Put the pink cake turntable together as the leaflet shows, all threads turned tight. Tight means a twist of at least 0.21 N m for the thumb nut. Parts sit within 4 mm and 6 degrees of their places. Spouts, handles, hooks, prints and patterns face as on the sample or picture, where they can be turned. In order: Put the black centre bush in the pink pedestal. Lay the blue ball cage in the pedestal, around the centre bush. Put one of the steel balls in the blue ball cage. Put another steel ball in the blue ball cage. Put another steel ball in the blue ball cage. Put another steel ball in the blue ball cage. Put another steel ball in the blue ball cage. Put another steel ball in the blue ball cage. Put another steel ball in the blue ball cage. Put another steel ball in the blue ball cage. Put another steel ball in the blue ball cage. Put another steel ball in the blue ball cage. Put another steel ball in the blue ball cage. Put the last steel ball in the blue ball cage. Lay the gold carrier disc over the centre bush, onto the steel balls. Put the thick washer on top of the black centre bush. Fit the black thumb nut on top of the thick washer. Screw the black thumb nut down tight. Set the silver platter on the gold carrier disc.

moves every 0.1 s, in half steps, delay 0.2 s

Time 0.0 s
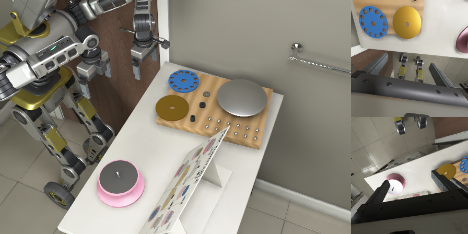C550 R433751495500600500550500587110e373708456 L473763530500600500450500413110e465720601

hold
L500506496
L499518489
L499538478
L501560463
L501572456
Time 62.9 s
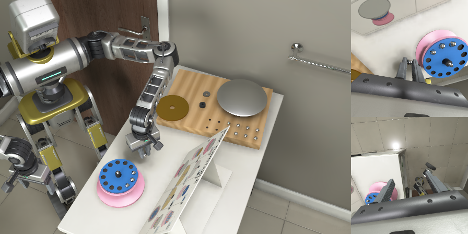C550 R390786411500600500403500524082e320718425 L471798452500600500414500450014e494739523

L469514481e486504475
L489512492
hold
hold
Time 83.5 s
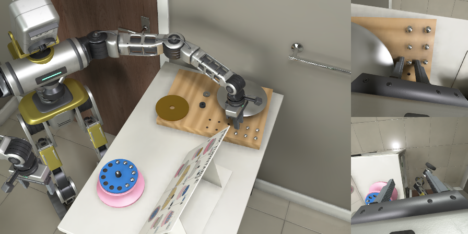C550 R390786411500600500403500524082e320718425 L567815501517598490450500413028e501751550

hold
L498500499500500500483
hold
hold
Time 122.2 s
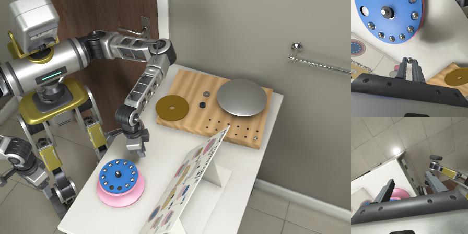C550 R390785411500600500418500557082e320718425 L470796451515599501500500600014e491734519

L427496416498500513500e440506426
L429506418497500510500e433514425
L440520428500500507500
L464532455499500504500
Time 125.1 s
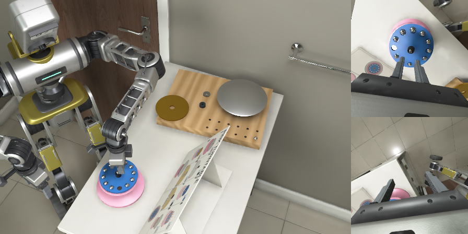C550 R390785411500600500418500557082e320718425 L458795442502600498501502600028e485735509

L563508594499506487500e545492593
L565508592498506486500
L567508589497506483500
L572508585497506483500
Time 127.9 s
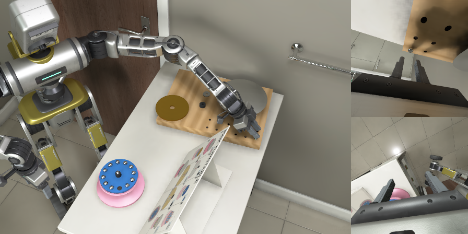C550 R390785411500600500418500557082e320718425 L583808485562577484525500597028e500750544

hold
L500512497
L501524496
L501532496
L500530497
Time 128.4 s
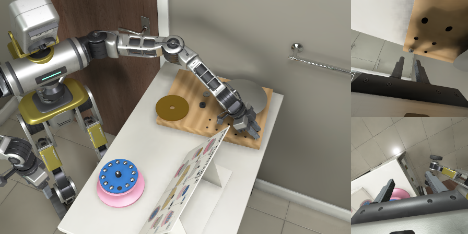C550 R390785411500600500418500557082e320718425 L583808484562577484525500597028e500750544

L500520497
L500512500
hold
hold
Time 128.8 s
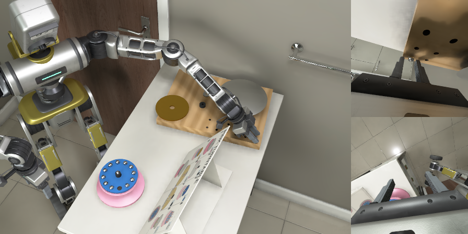C550 R390785411500600500418500557082e320718425 L583814484562577484525500597028e500753542

L500500500500500500483
hold
hold
hold
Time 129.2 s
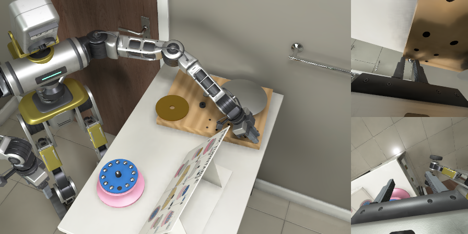C550 R390785411500600500418500557082e320718425 L584815484562577484525500597015e500753542

L500498500500500500495
L498484499
L494468501
Re500500500 L464458506499500502500e504464542
L431458510
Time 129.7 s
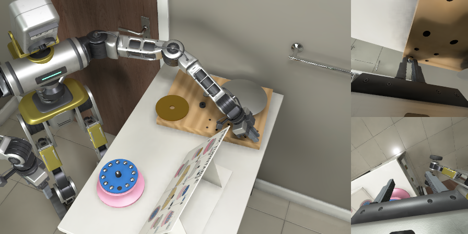C550 R390785411500600500418500557082e320718425 L583814484562577484526500597014e500753542

L406472515499498504500
L394486515499496509500
L390494517498492513500
L387496518498492516500
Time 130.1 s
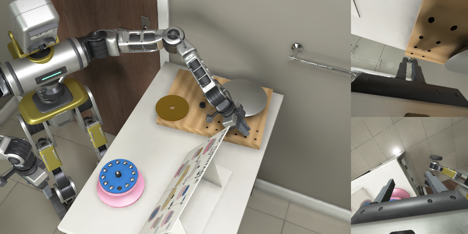C550 R390785411500600500418500557082e320718425 L570805485561577483525501597014e500746555

L385496517500490517500
L386496515499490519500
L385496510499490519500e496492517
L384496504499488519500
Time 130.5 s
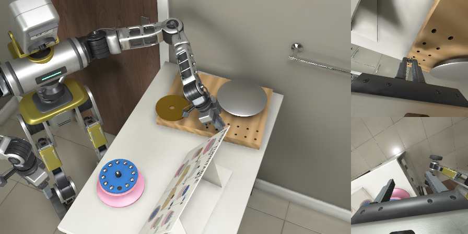C550 R390785411500600500418500557082e320718425 L545804489554583486519505598014e499745566

L384494494499488519500
L386494485501488520500
L389494473501488520500
L391494460501488520500e507480439
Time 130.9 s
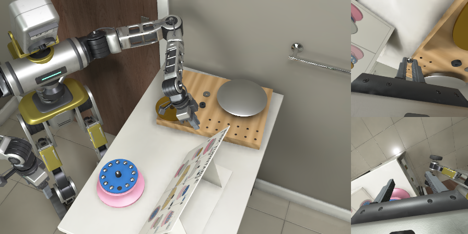C550 R390785411500600500418500557082e320718425 L520803490544589488510508599014e499744568

L398494447500488517500e504474422
L405492437500490517500e498474410
L413494429502490518500
L422494420502488518500
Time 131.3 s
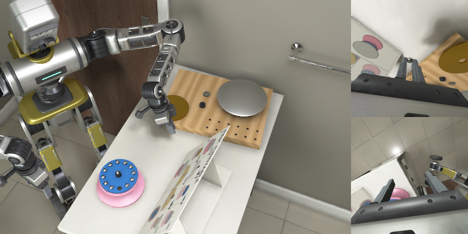C550 R390785411500600500418500557082e320718425 L497801482532594492500509600014e500740555

L429494413500488517500
L434492409500488517500
L438492407500488517500
L441494407501488516500e457500406
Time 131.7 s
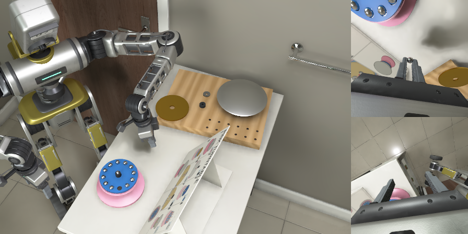C550 R390785411500600500418500557082e320718425 L477800462518598496489507599014e495737527

L442494405501488516500e448500407
L442494405502490514500e442506412
L445496407502492511500e434510414
L450500411501494508500
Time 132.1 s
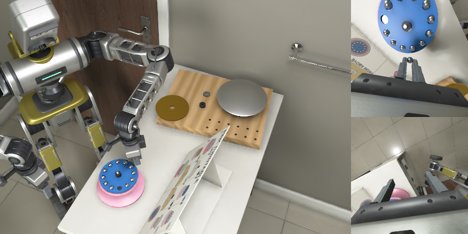C550 R390785411500600500418500557082e320718425 L466798444508600498480503598014e487737512

L463510435499496504500
L479518461498498503500
L494512484
L501504496
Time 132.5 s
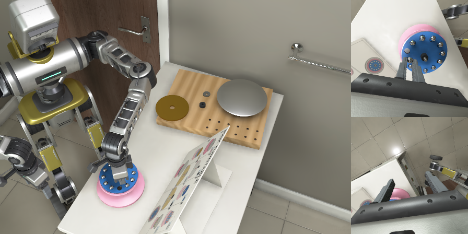C550 R390786411500600500418500557082e320718425 L455799426501600501475499597014e473740495

hold
hold
L500500500
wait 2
L500510500
L502520501
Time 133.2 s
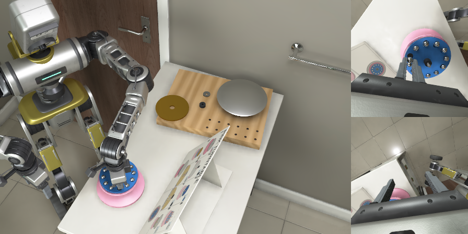C550 R390785411500600500418500557082e320718425 L454800423500600500474500597014e471742494

L502524501
L502520501
L500514500
L500508500500498500510
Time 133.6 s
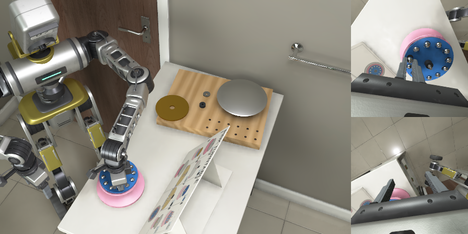C550 R390785411500600500418500557082e320718425 L454804423500600500474500597014e471744493

L500504500500498500508
L500502500500500500500
hold
L500496500
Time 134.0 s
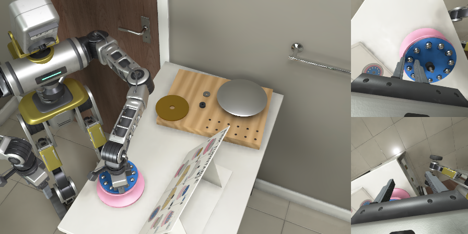C550 R390785411500600500418500557082e320718425 L454806424500600500474500596022e471745493

L500480500
L500460500
L500432500
L500414500e492454501
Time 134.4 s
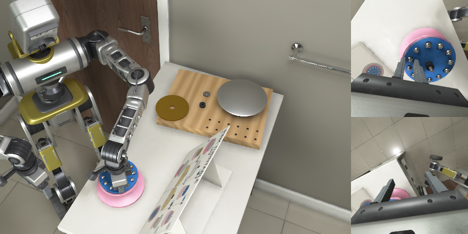C550 R390785411500600500418500557082e320718425 L454804424500600500474500597022e471744494

L500424500e490458500
L500450500e491474499
L500476500
hold
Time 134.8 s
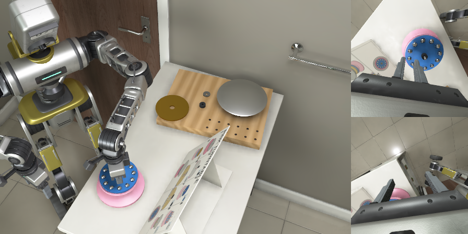C550 R390785411500600500418500557082e320718425 L454788424500600500474500597022e470736494

hold
hold
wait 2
B500500505
B500500513
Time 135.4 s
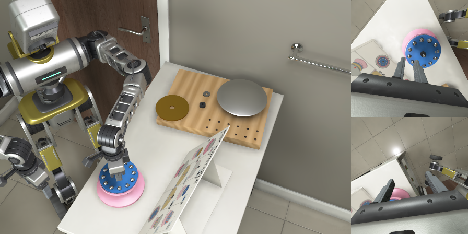C550 R390785411500600500418500557082e320718425 L454785424500600500474500597022e470734494

B500500522
B500500531
R502500501 B500500539
L502500501 B500500547
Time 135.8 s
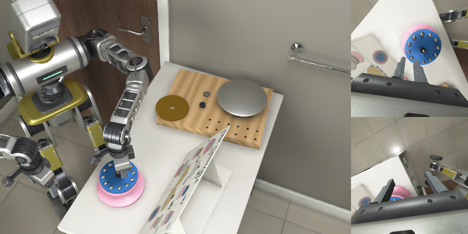C550 R396785412500600500415500553082e324718423 L459785428500600500469500595022e471735498

B500500554
R503500500 L501500501 B500500560
B500500566
B500500571
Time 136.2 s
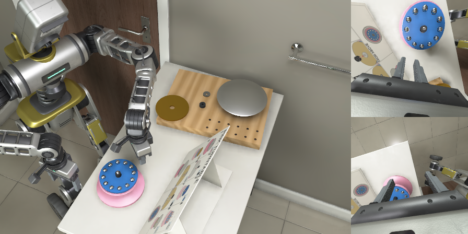C550 R414785417500600500408500540082e340718418 L474785442500600500455500589022e475735512

B500500575
B500500577
L501500502 B500500579
B500500580
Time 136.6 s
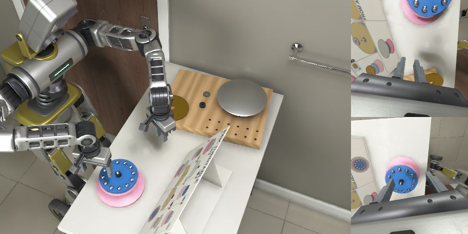C550 R439785429500600500402500519082e366718413 L492785467500600500437500577022e477735534

B500500580
B500500579
B500500577
B500500574
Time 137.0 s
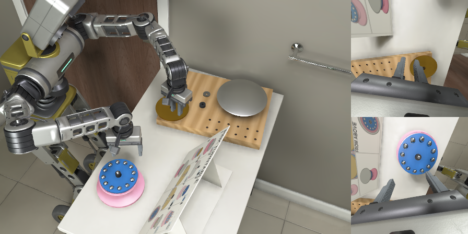C550 R462785448500600500400500494082e395718415 L504785498500600500420500559022e473735560

B500500569
B500500564
L500500498 B500500558
B500500552
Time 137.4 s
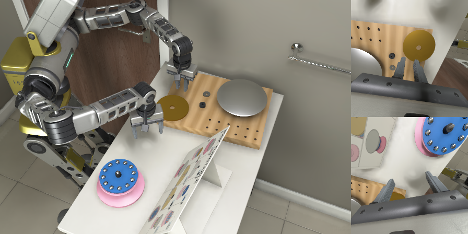C550 R480785472500600500405500470082e426718426 L508785531500600500407500538022e462735586

B500500544
R498500498 B500500536
L500500498 B500500527
B500500519
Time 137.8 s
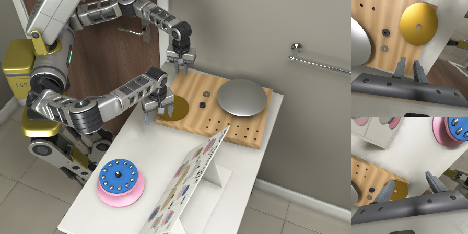C550 R487785487500600500409500458082e438718433 L507785548500600500403500526022e455735596

L498500498 B500500510
R500500498 L500500498
hold
hold
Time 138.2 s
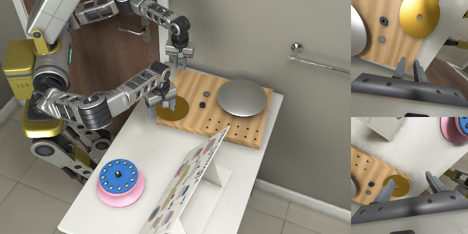C550 R488785492500600500411500454082e444718436 L506785555500600500402500521022e451735601

L500500500
hold
hold
R505512509500506500500 L495512495500496500540
R513526520500512500500 L488526488500490500540
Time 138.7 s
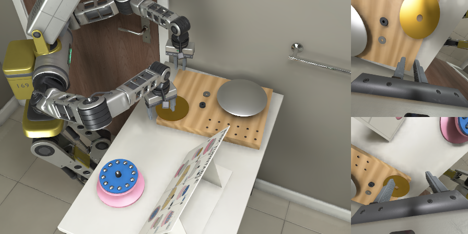C550 R488785492500600500411500454082e444718436 L507785554500600500402500521022e451735600

R525548536500522500500 L479548479500480500540
R534568547500532500500 L470566472500472500526
R537576554500536500500 L466576467500470500500
R537572552500534500500 L468574467500470500500e505526495
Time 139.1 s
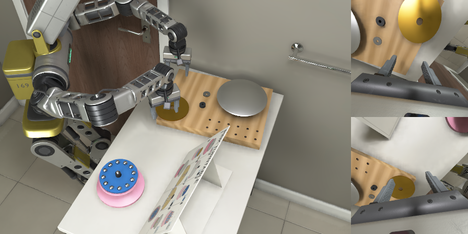C550 R492793497500600500406500465082e448720441 L503793551500600500401500510081e451737601

R529554540500526500500 L473556474500478500500e503516494
R516534527500516498500 L482532485498486500500
R506514513 L493514493
R502504502
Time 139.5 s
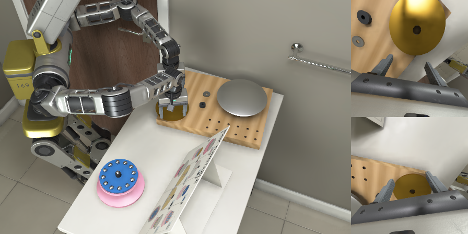C550 R499807507499600500401499487082e457726454 L497807545500600500400500491084e452743601

hold
hold
hold
R500506500500502500503 L500506500
R500516498 L500516500
